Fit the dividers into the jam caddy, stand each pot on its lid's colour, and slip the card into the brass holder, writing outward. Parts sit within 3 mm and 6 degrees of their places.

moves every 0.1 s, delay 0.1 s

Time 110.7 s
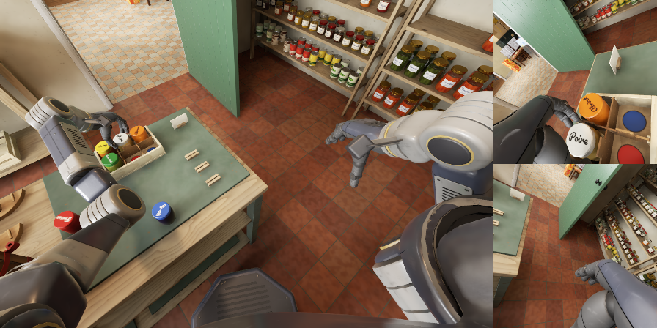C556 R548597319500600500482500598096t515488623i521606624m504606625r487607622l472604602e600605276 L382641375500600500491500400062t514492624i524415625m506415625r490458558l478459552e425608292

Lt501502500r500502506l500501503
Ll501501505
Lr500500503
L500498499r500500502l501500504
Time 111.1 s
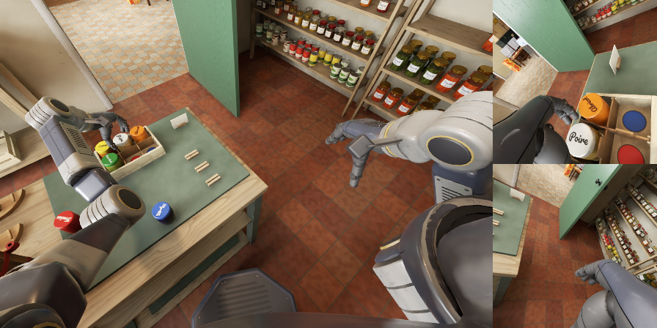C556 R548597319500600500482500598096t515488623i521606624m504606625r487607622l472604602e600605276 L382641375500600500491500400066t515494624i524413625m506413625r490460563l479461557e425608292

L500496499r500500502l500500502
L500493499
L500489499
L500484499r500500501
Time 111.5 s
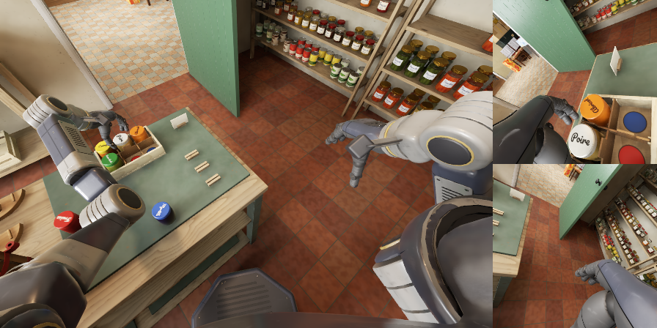C556 R548597319500600500482500598096t515488623i521606624m504606625r487607622l472604602e600605276 L382638375500600500491500400067t515494624i524413625m506413625r490460565l479461560e425607293

L500481498
L500482497
L498484488
L495485475
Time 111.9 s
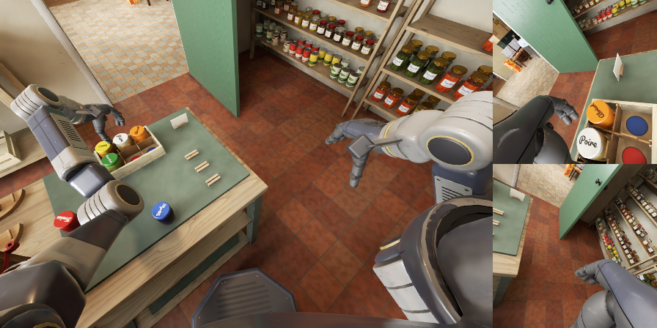C556 R548597319500600500482500598096t515488623i521606624m504606625r487607622l472604602e600605276 L382631373500600500491500400067t515494624i524413625m506413625r490460566l479461560e424606293

L492489462
L490494454
L489499450
L489500449
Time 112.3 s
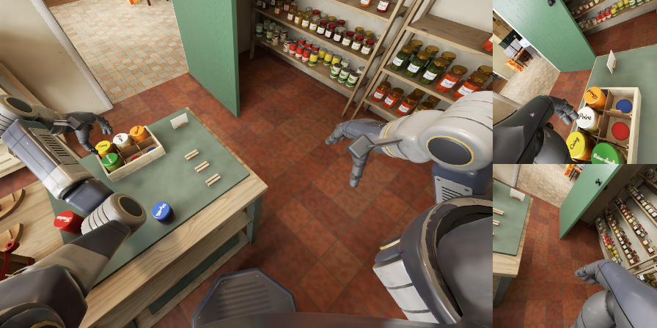C556 R548597319500600500482500598096t515488623i521606624m504606625r487607622l472604602e600605276 L378628355500600501491501400067t515494624i524413625m506413625r490460566l479461560e425613287

L490500449
L490500449
L489500449e498510486
L489500449
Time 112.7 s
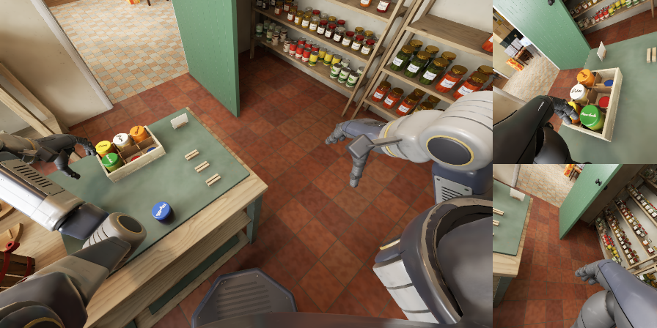C556 R548597319500600500482500598096t515488623i521606624m504606625r487607622l472604602e600605276 L374628336499600501491501400067t515494624i524413625m506413625r490460566l479461560e424618281

L489501449
L489501449
L490503453
L491507458
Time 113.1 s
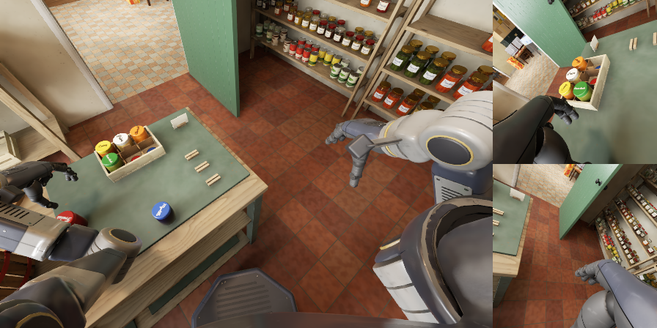C556 R548597319500600500482500598096t515488623i521606624m504606625r487607622l472604602e600605276 L369628311500600501491501400067t515494624i524413625m506413625r490460566l479461560e422623273

L494511468
L497513483
L499511493
hold
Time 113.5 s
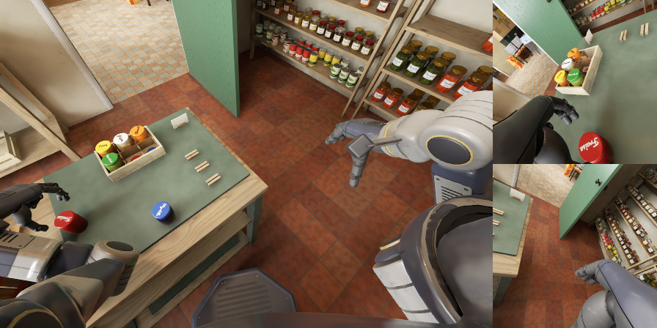C556 R548597319500600500482500598096t515488623i521606624m504606625r487607622l472604602e600605276 L367633303500600500491500400067t515494624i524413625m506413625r490460566l479461560e422625269

hold
hold
hold
L498504499
L497509499
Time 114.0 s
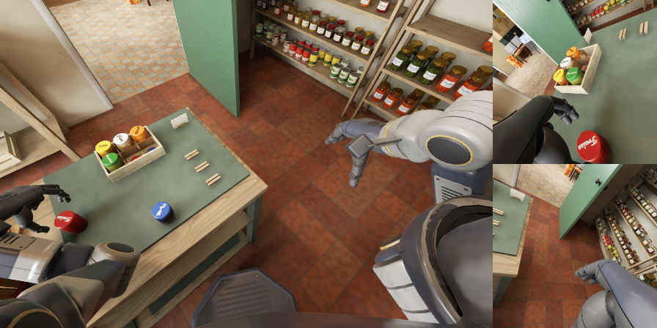C556 R548597319500600500482500598096t515488623i521606624m504606625r487607622l472604602e600605276 L367634303500600500491500400067t515494624i524413625m506413625r490460566l479461560e422625268

L497514498
L498517498
L499516499
L500511499
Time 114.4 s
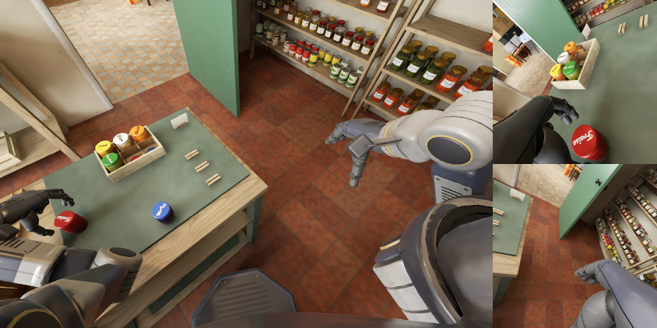C556 R548597319500600500482500598096t515488623i521606624m504606625r487607622l472604602e600605276 L366641302500600500491500400067t515494624i524413625m506413625r490460566l479461560e424627265

L501506499
hold
L500500499
hold
Lt500494500i500505500m500504500
Li500506500m500505500
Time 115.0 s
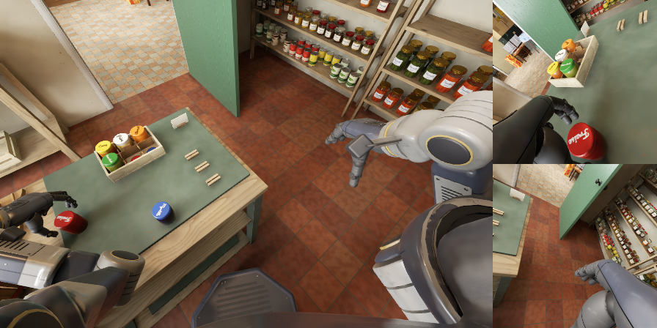C556 R548597319500600500482500598096t515488623i521606624m504606625r487607622l472604602e600605276 L366643302500600500491500400066t515494624i524413625m506413625r490460566l479461560e425628264

Lt500494500m500505500
Lt500495500i500505500m500505500
Lt500495500i500505500m500505500
Li500505500m500505500
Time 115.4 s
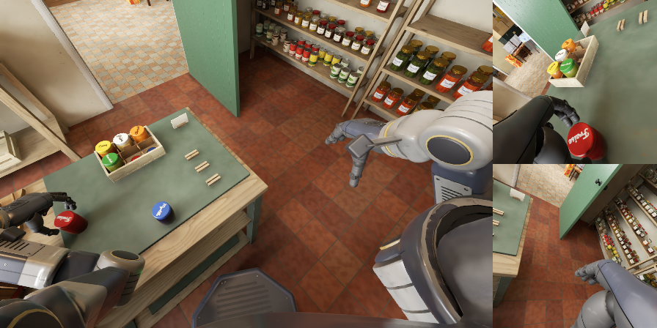C556 R548597319500600500482500598096t515488623i521606624m504606625r487607622l472604602e600605276 L366643302500600500491500400054t515488624i524419625m506418625r490460566l479461560e425628264

Lt500496500i500505500m500505500
Lt500501500i500500501m500505500
Lt499500500m500501500
Lt500495500i500502500m500501500r500500499
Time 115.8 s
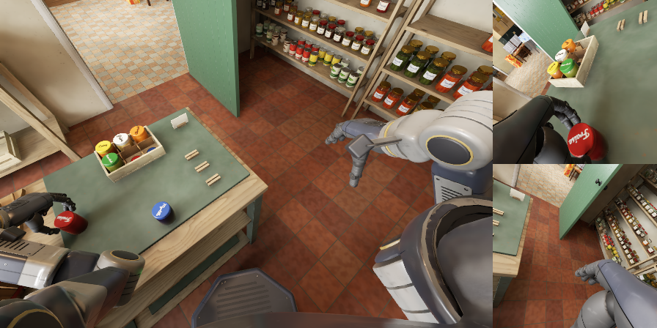C556 R548597319500600500482500598096t515488623i521606624m504606625r487607622l472604602e600605276 L366643302500600500491500400048t515486624i524422626m506424626r490460566l479461560e425628264

Lt500488499i499505499m500503499r500500497l501500498
Lt501486498i499507498m500505498
L500498499i499506499m500506498r500500497l501500497
L500492500t501487498i499508499m500507498r500500497l501500497
L500484500
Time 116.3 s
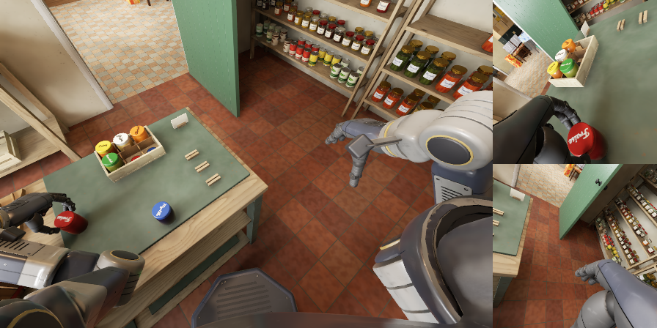C556 R548597319500600500482500598096t515488623i521606624m504606625r487607622l472604602e600605276 L366642302500600500491500400045t515484624i524423625m506424625r490460563l479461557e425628264

L500472500r500500497l500500498
L502462502r500500497l500500498e484490511
L505459512e478493499
L510463522r500499497l500499498e475496489
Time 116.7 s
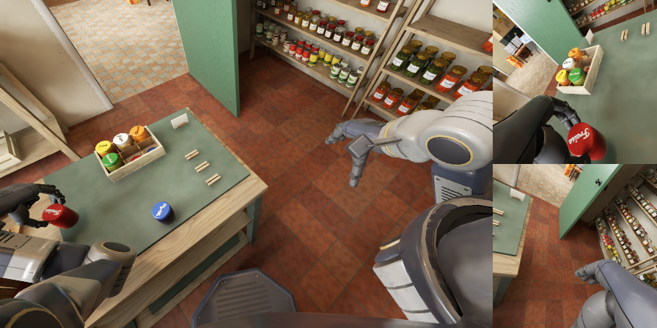C556 R549597319500600500482500598096t515488623i521606624m504606625r487607622l472604602e600605276 L367627305500600500491500400045t515484624i524423625m506424625r490460559l479461554e418624267

L516476533e487496497
L520489543e501496509
L522496548r499499499l500499499
L522499548
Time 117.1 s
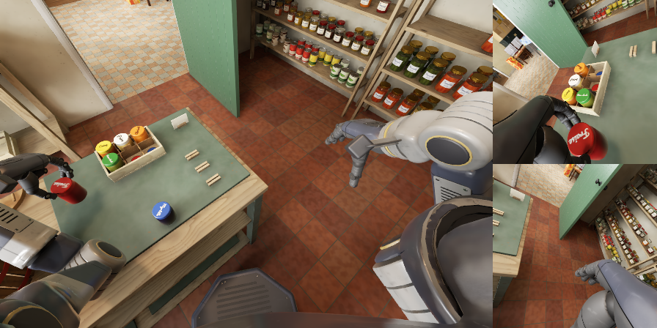C556 R549597320500600500482500598096t515488623i521606624m504606625r487607622l472604602e600606276 L375621323500600500491500400045t515484624i524423625m506424625r490459557l479460552e416622269

L521500548
L521501547i500508499r500498499l500499499
L521501547
L521501546
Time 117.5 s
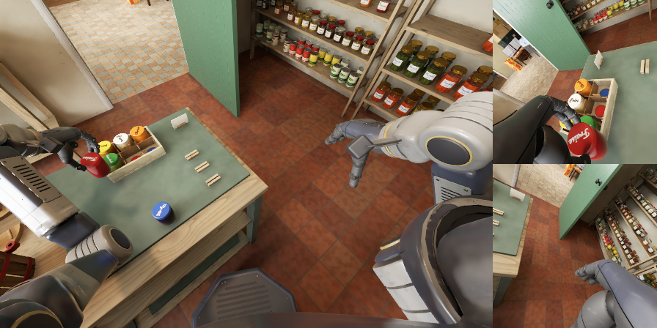C556 R548597319500600500482500598096t515488623i521606624m504606625r487607622l472604602e600605276 L384622344500600499491499400045t515484624i524423625m506424625r490457556l478458551e418619276

L519500544
L517500539
L513500528
L508499517
